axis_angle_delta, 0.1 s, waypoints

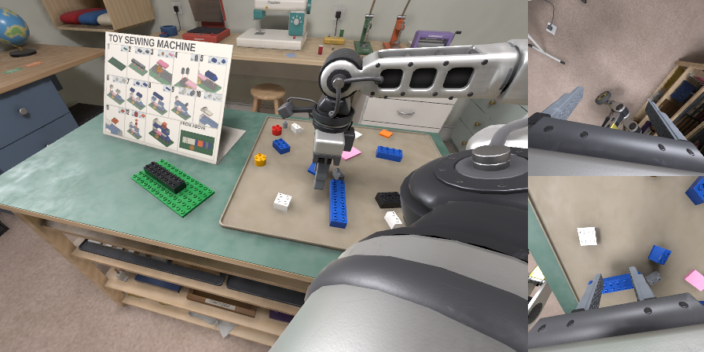R 263 -413 75, 0 0 -100, 53 -85 0, 46. L 300 471 123, 0 0 -100, 72 -69 0, 110. Base. Head -47 42. Camera 97 -61 407, 51 -54 -67, -73 -68 0

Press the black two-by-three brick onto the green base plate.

right position: -6.5 -4.7 0.0; rotation: -0.01 0.00 1.00 2.6
left position: 0.0 0.0 0.0; rotation: -0.23 -0.18 -0.96 0.3
base: 0.0 0.0 0.0
head: 0.8 -0.1
